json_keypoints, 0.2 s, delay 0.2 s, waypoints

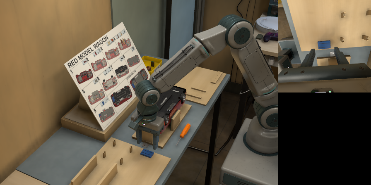R 424 325 62, 1 0 -100, 100 1 1, 55. Camera -48 1219 983, 40 -72 -57, -88 -48 -2
{"arm": {"points": [423.0, 325.0, 182.0, 386.2, 324.2, 61.7, 461.4, 324.8, 62.2]}}

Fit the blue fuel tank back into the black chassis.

{"arm": {"points": [423.9, 328.0, 162.9, 387.1, 327.7, 42.7, 462.2, 328.2, 43.2]}}
